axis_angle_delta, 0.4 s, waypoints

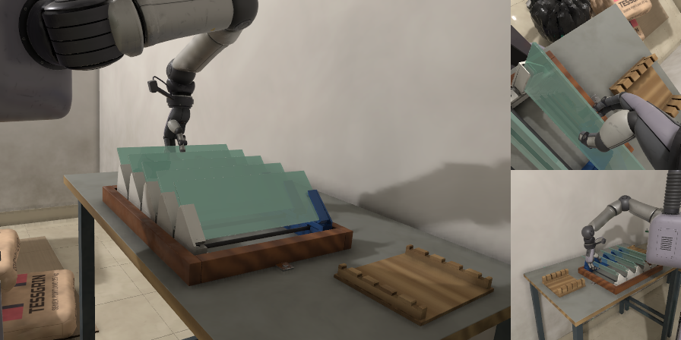R 406 -52 909, -31 -62 -72, 26 68 -69, 30, tips 12 18 104, 20 61 105, 5 61 105, -8 33 56. Base. Camera -372 -753 1113, 83 51 -22, 54 -84 7

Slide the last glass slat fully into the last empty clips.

position: 1.1 2.5 3.4; rotation: -0.05 0.88 -0.47 0.4; gripper: 3.1; thumb: 0.0 0.0 0.0; index: 0.0 0.1 0.0; middle: 0.0 0.1 0.0; ring: 0.0 0.1 0.1
base: 0.0 0.0 0.0
